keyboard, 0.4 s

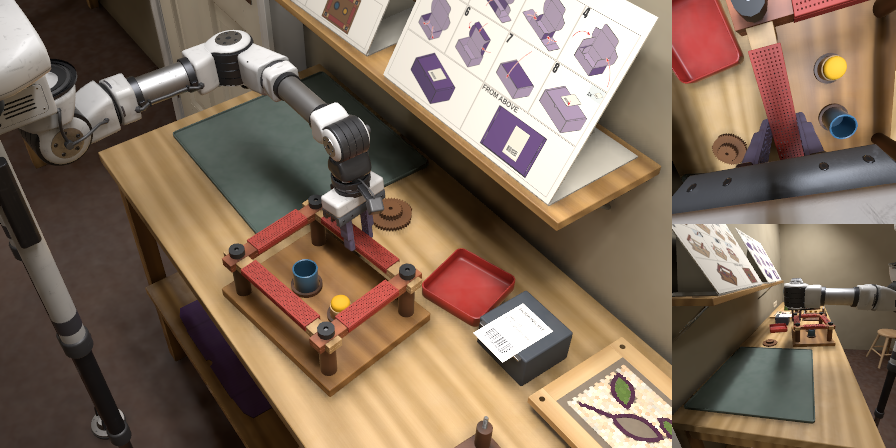R -6 1092 1063, 7 100 -7, -75 0 -66, 34. Base. Camera 2018, -3 70 71, 100 4 0

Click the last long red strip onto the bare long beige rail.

> f6 x10
